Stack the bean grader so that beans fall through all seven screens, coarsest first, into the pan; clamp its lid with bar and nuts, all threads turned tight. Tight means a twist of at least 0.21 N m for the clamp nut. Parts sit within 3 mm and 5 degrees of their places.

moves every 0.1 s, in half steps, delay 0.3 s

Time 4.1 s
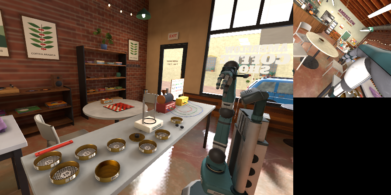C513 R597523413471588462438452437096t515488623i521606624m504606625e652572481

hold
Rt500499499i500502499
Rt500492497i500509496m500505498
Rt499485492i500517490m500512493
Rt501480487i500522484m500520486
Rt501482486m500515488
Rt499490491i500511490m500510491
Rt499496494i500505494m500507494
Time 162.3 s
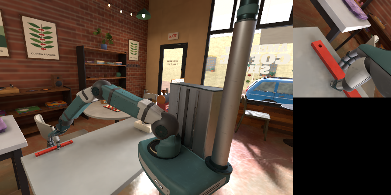C513 R354631443500600501408500538039t515519625i521573626m504574625e447526407

Rt500505500i500499500m500495500
Rt500500499m500495500
Rt500499500m500495500
Rm500495500
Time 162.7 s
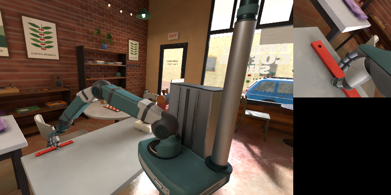C513 R354631443500600501408500538029t515523625i521568626m504568625e447526407

Rm500495500
Rt500507499i499493499m500498499
Rt501520495i499486496m500496497
Rt503531490i499480493m500492496
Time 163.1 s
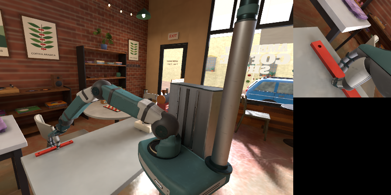C513 R354631443500600501408500538027t515522625i522568626m504563626e447526407

Rt503532489i499480493m500491496
Ri499479493m500490496
Rt502524493i499484495m500492497
Rt502522493i500485495
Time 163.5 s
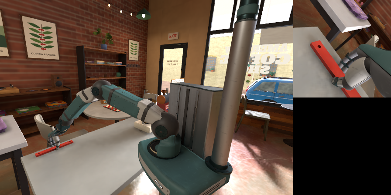C513 R354631443500600500408500539022t515525624i521565625m504561625e447526407

Rm501493497
hold
R500494500
R500470500
R500440500
R502414497t502524493i499485495m500492497
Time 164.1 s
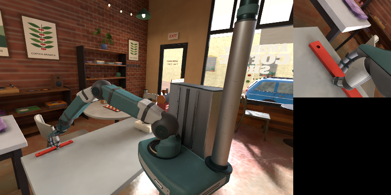C513 R354631443500600500408500539023t515525624i521565626m504561625e447526407

R503404490t503527491i499483494m500491496
R512410472500498500500t503530489i499481493m500490496
R523426453500494500500t504531488i498480492
R534458430501490498500
